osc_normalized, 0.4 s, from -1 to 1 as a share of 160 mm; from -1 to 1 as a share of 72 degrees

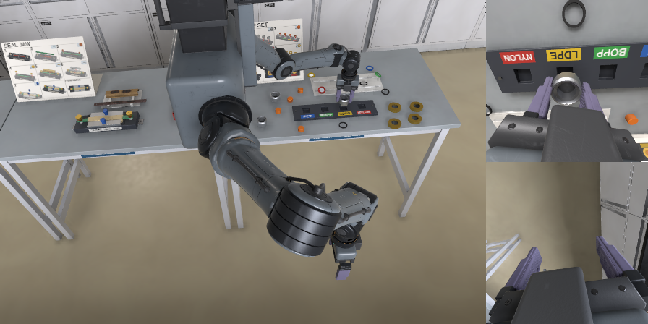R 323 -382 260, 0 0 -100, 0 -100 0, 94. L 535 494 72, -1 0 -100, -98 22 1, 47. Base. Camera 112 -843 1265, -4 64 -77, 100 -2 -6

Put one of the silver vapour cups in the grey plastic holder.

[0.000, 0.000, 0.000, 0.000, 0.000, 0.000, -1.00, 0.022, -0.002, -0.028, 0.002, 0.003, -0.008, 0.13, 0.000, 0.000, 0.000]
